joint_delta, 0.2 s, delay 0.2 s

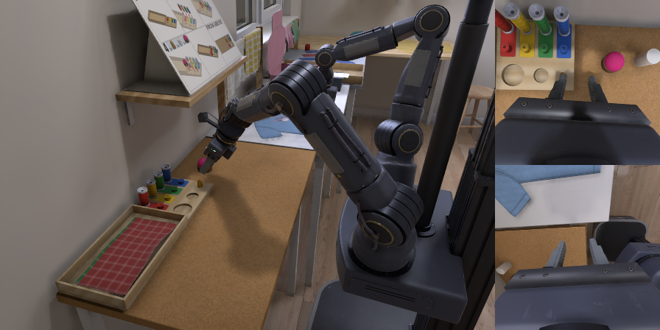R joints -31 -6 -38 115 -25 64 87, 344 -323 892, 9 0 -100, -99 -9 -9, 46. L joints -18 43 10 88 -60 43 -117, 599 37 835, 52 2 -86, 2 -100 0, 42. Torso joints 363. Base. Camera 104 907 1405, 33 -80 -50, -93 -37 -1

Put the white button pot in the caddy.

L468555522440489492470513 B500500500
